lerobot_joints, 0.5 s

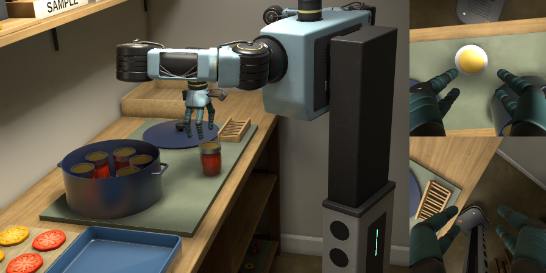R joints 74 77 -72 103 -94 92 -32, 449 -393 209, 0 0 -100, -55 -84 0, 60, tips 18 -38 131, 19 38 131, -19 39 131, -19 -38 131. L joints 96 41 -105 123 88 -78 11, 372 104 171, 1 1 -100, -34 94 0, 61, tips 18 38 131, 19 -39 131, -19 -39 131, -19 38 131. Torso joints 799. Base. Camera -730 1251 777, 64 -68 -37, -74 -67 -6
{"right_j1.pos": 73.6, "right_j2.pos": 76.5, "right_j3.pos": -72.3, "right_j4.pos": 102.6, "right_j5.pos": -93.5, "right_j6.pos": 92.3, "right_j7.pos": -31.6, "right_grip.pos": 54, "right_thumb_x.pos": 18.4, "right_thumb_y.pos": -38.3, "right_thumb_z.pos": 131.2, "right_index_x.pos": 18.6, "right_index_y.pos": 38.4, "right_index_z.pos": 131.1, "right_middle_x.pos": -18.6, "right_middle_y.pos": 38.9, "right_middle_z.pos": 131.2, "right_ring_x.pos": -18.6, "right_ring_y.pos": -38.4, "right_ring_z.pos": 130.8, "left_j1.pos": 96.4, "left_j2.pos": 40.8, "left_j3.pos": -105.1, "left_j4.pos": 122.7, "left_j5.pos": 87.6, "left_j6.pos": -78.4, "left_j7.pos": 11.4, "left_grip.pos": 55, "left_thumb_x.pos": 18.3, "left_thumb_y.pos": 38.5, "left_thumb_z.pos": 131.4, "left_index_x.pos": 18.6, "left_index_y.pos": -38.9, "left_index_z.pos": 131.1, "left_middle_x.pos": -18.6, "left_middle_y.pos": -39.0, "left_middle_z.pos": 131.4, "left_ring_x.pos": -18.6, "left_ring_y.pos": 38.2, "left_ring_z.pos": 131.0, "t1.pos": 798.8, "forward.pos": 0.0, "left.pos": 0.0, "turn_left.pos": 0.0}

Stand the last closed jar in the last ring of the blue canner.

{"right_j1.pos": 73.5, "right_j2.pos": 76.6, "right_j3.pos": -72.3, "right_j4.pos": 102.5, "right_j5.pos": -93.5, "right_j6.pos": 92.2, "right_j7.pos": -31.7, "right_grip.pos": 54, "right_thumb_x.pos": 18.3, "right_thumb_y.pos": -38.0, "right_thumb_z.pos": 131.2, "right_index_x.pos": 18.6, "right_index_y.pos": 38.1, "right_index_z.pos": 131.1, "right_middle_x.pos": -18.6, "right_middle_y.pos": 38.9, "right_middle_z.pos": 131.2, "right_ring_x.pos": -18.6, "right_ring_y.pos": -38.1, "right_ring_z.pos": 130.8, "left_j1.pos": 95.1, "left_j2.pos": 37.4, "left_j3.pos": -104.7, "left_j4.pos": 124.1, "left_j5.pos": 86.6, "left_j6.pos": -77.9, "left_j7.pos": 16.2, "left_grip.pos": 54, "left_thumb_x.pos": 18.3, "left_thumb_y.pos": 38.4, "left_thumb_z.pos": 131.5, "left_index_x.pos": 18.6, "left_index_y.pos": -38.7, "left_index_z.pos": 131.0, "left_middle_x.pos": -18.6, "left_middle_y.pos": -38.6, "left_middle_z.pos": 131.3, "left_ring_x.pos": -18.6, "left_ring_y.pos": 38.6, "left_ring_z.pos": 131.0, "t1.pos": 798.8, "forward.pos": 0.0, "left.pos": 0.0, "turn_left.pos": 0.0}
